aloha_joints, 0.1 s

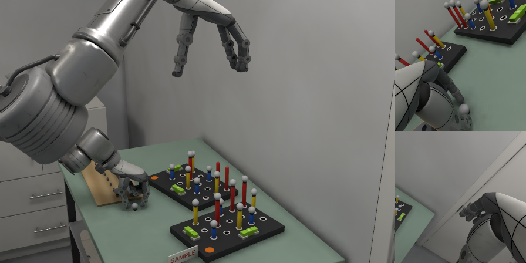R joints 65 91 -20 93 -91 96 -159, 538 -427 564, 0 0 -100, 100 0 0, 104, tips 9 -10 133, 25 112 135, 7 113 135, -11 113 131. L joints 32 37 -69 117 7 -80 75, 534 86 21, 0 0 -100, -99 13 0, 14, tips 15 -30 135, 17 -72 136, 7 -47 80, -11 -43 72. Torso joints 831. Base. Camera 148 -1282 792, 37 86 -36, 92 -40 0
[0.566, 0.647, -1.204, 2.046, 0.115, -1.389, 1.310, 0.13, 0.015, -0.030, 0.135, 0.017, -0.072, 0.136, 0.007, -0.047, 0.080, -0.011, -0.043, 0.072, 1.132, 1.581, -0.345, 1.625, -1.587, 1.676, -2.777, 1.00, 0.009, -0.010, 0.133, 0.025, 0.112, 0.135, 0.007, 0.113, 0.135, -0.011, 0.113, 0.131, 0.831, 0.000, 0.000, 0.000]

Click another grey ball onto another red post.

[0.565, 0.647, -1.204, 2.047, 0.113, -1.388, 1.311, 0.09, 0.016, -0.035, 0.135, 0.017, -0.068, 0.136, 0.007, -0.047, 0.081, -0.011, -0.043, 0.072, 1.131, 1.581, -0.345, 1.626, -1.587, 1.676, -2.777, 1.00, 0.009, -0.010, 0.133, 0.025, 0.112, 0.135, 0.007, 0.113, 0.135, -0.011, 0.113, 0.131, 0.831, 0.000, 0.000, 0.000]
